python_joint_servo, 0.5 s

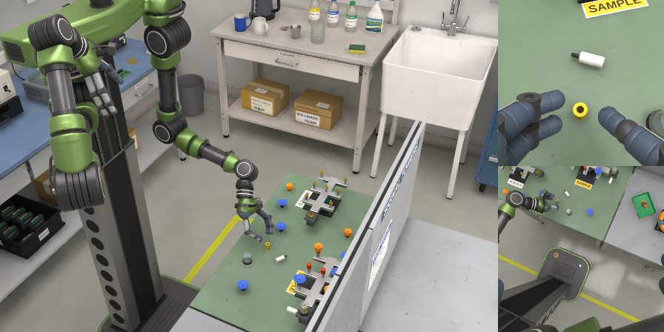R joints 47 81 143 -27 95 -6, 234 -232 1605, 32 22 -92, 47 -88 -5, 126, tips 0 -75 146, 12 74 147, -12 74 147. L joints -3 -13 95 50 -66 44, 484 105 916, 62 -14 -77, -31 -95 -7, 28, tips 0 23 146, 12 -22 147, -12 -23 146. Torso joints 812. Base. Camera 1125 -1133 2285, -39 70 -61, 88 47 -3
right.servo_j([0.823, 1.419, 2.492, -0.480, 1.653, -0.104])
right.gripper.move(0.126)
right.move_thumb(0.000, -0.075, 0.146)
right.move_index(0.012, 0.074, 0.147)
right.move_middle(-0.012, 0.074, 0.147)
left.servo_j([-0.055, -0.224, 1.652, 0.875, -1.160, 0.770])
left.gripper.move(0.028)
left.move_thumb(0.000, 0.023, 0.146)
left.move_index(0.012, -0.022, 0.147)
left.move_middle(-0.012, -0.023, 0.146)
torso.move(0.812)
base.move(0.000, 0.000, 0.000)

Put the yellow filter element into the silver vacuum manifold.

right.servo_j([0.827, 1.420, 2.493, -0.478, 1.650, -0.106])
left.servo_j([-0.053, -0.167, 1.640, 0.847, -1.253, 0.968])
left.gripper.move(0.029)
left.move_thumb(0.000, 0.024, 0.145)
left.move_index(0.012, -0.022, 0.146)
